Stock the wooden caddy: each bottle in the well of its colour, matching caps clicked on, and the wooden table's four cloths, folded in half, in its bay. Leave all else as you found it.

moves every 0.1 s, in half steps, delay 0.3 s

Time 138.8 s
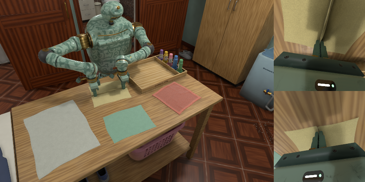C540 R429697475500600500460501592002e360631494 L475698497500600500460500592002e522647552

R500460502500498500500 L500458500500498500500
R500460500500498500500 L500458500500498500500
R502458499500496500500 L500458502500496500500
R504456499498496500500 L502456500498496500500
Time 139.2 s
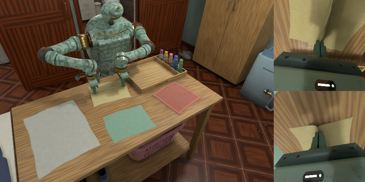C540 R429691475500600500459500591002e359629494 L475692497500600500459500591002e522644552

R509454496498496500500 L506454499498496500500
R512452493496494499500e511472498 L508450500497494497500
R517448490496494499500 L511446498497494497500
R517446490497494497500 L513446499497494497500
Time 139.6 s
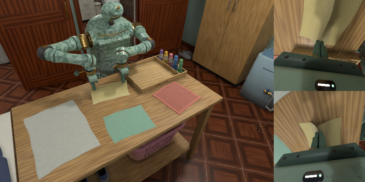C540 R430682475501600499457501590002e359626495 L476683496500600499457501590002e522637551

R519446488495494497500 L515446499494494499500
R520446486495494497500 L515446499495494497500
R519450488494494499500 L515448499495494497500
R519452488495494497500 L513452497497494497500
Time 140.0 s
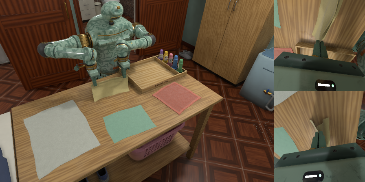C540 R433671472502600497453504588002e362620495 L478672496502600497453504588002e523629552

R519456488495496497500 L513458499496496499500
R517462490497496497500 L511462498497496497500
R512472493496496499500 L508470500497496497500
R507478496 L504478499
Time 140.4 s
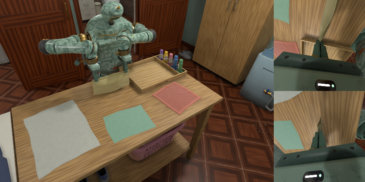C540 R438660470505600493449508586002e366615494 L481661495504600494449508586002e524622554

R504488499498498500500 L504488501498498500500
R502496500
R500498500
hold
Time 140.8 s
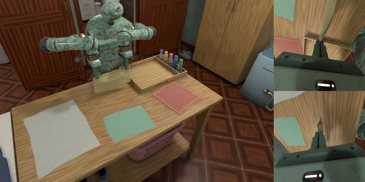C540 R440654468505599491447510584002e368612494 L483655495506600492448510585002e524617555

hold
hold
hold
hold
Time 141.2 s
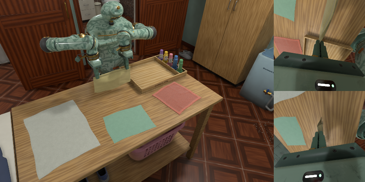C540 R440654468505599491447510584002e369612494 L483655495506599491447510584002e524617555

hold
B498502500
B492508500
B482519501
B472529501
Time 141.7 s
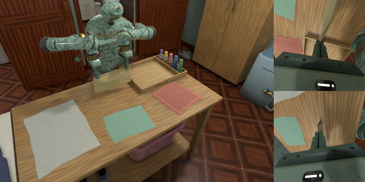C540 R440654468505599491447510584002e369612494 L483655495506599491447510584002e524617555

B465536500
B462538500
B464535501
B471529501
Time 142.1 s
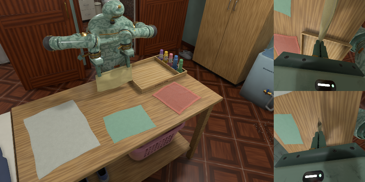C540 R443655477506599492447510584002e371612503 L486656504506599492447510584002e526617565

B481520501
B491509500
hold
hold
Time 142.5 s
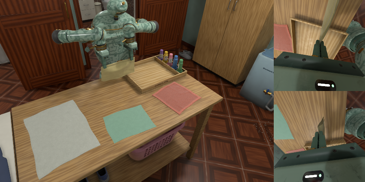C540 R448654499505599491447511584002e376612524 L491655526506599491447511584002e531617585

hold
hold
hold
hold
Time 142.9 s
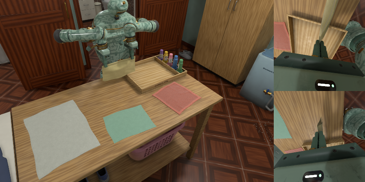C540 R448655501506599491447510584002e377612527 L491656528506599492447510584002e532617588

hold
hold
hold
hold
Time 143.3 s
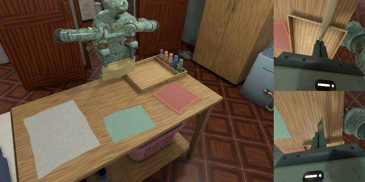C540 R449654501506599491447510584002e377612527 L491655528506599491447510584002e532617588

R514498501 L514498501
R529498501498500500500 L529498501498500500500
R544498498 L544498498
R550498495499500498500 L550498497498500500500
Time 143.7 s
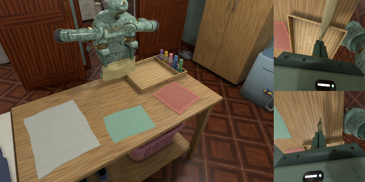C540 R449654501506599491447510584002e377612527 L491655528506599491447510584002e532617588

R557498495497500497500 L559498495499500498500
R563498494 L567498495499500498500
R571496494497500497500 L573498497499500498500
R577496495 L575498495497500497500
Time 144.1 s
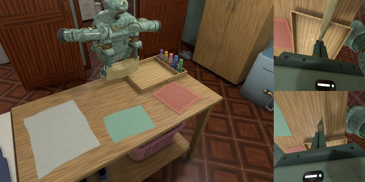C540 R457654501506599490447511584002e384610525 L500655528506599490447511584002e537618590

R577498495497500497500 L577496495
R577498495 L579496496497500497500
R577498497495500497500 L579498498497500497500
R578498500 L578500500497500497500
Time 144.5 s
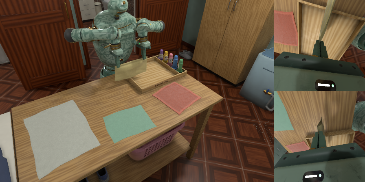C540 R472654499507599489447513584002e398609523 L515655526507599489447513584002e545619593

R574500499495500497500 L576500501497500497500
R570502500 L571502502497500497500
R563502502497500497500 L565502505497500497500
R558504505495500497500 L558502507497500497500
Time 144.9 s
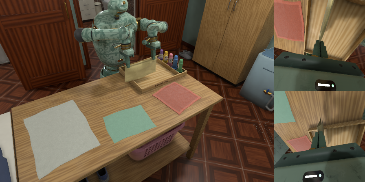C540 R489654499508599487447516584002e414608523 L532655526509599487448516584002e552622597

R549504509495500497500 L549504509497500497500
R540508512495500497500 L540508512497500497500
R531516517 L531516517497500497500
R526524520497500497500 L526524522495498497500
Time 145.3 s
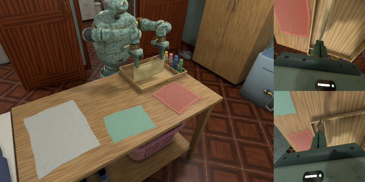C540 R503655499510598484448519583002e427609525 L546655526510598484448519583002e558624601

R517530523495500497500 L519532523e529536525
R507534524495500497500 L509534523496500499500e525536524
R497532522497500497500 L499532520497500497500
R491524522497500497500 L491524522495500497500
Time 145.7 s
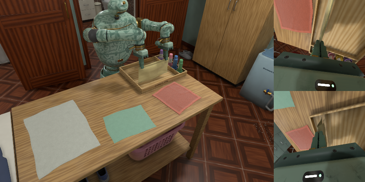C540 R510658503512598481448522583002e433611527 L553659530512597481448522583002e564628606

R484520523495500497500 L486520523495500497500
R482518525495500497500 L484518525495500497500
R481518526495500497500 L484518525495500497500
R484518525495500497500 L484518525495500497500
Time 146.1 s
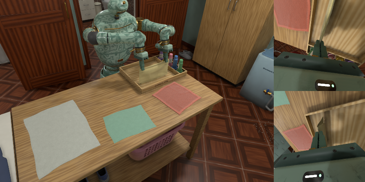C540 R511665507514597478449526582002e431614525 L554666534514597478449526582002e569634611

R484518525494500499500 L484518525497500497500
R484520525494500499500 L486518525497500497500
R484520523495500497500 L486520525497500497500
R484520525497500497500 L484522523495500497500
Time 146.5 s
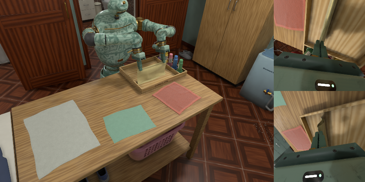C540 R507669512517595474450531581002e425616523 L550670539516595474449531581002e572638616

R484522525497500497500 L484520523495500497500
R484522525495500497500 L486520525497500497500
R484520525 L486522525497500497500
R484520525496500499500 L486520523495500497500
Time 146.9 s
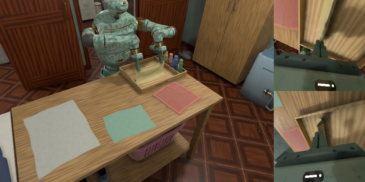C540 R504674517519594471450535580002e422617521 L547675544518594471450535579002e575640620

R487518522494500499500 L486518523495500497500
R487516520 L487518522497500497500
R487516520497500497500 L490516518
R488514516 L490514516499500498500
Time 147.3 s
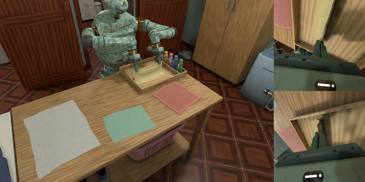C540 R501679523521592468451538578002e420619520 L544679549520592467451539578002e576643623

R491510512498500500500 L491510512
R493506511498500500500 L494506509498500500500
R496504507 L499502506498500500500
L499500504
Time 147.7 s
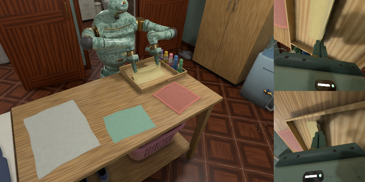C540 R499682526522591465452541577002e419621520 L542683553522591465452541577002e577645625

hold
hold
hold
R494502507498500500500 L496502507
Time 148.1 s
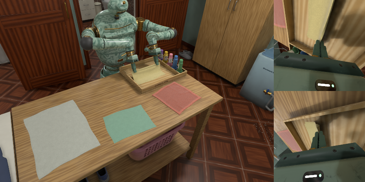C540 R498683528523591464452542577002e419621520 L541684555522591464452542577002e578646626

R491506514 L491506514499500498500
R487510522496500499500 L487512522497500497500
R484514525497500497500 L484514525497500497500
R483516529497500497500 L483516529497500497500
R480516532497500497500 L481518530497500497500
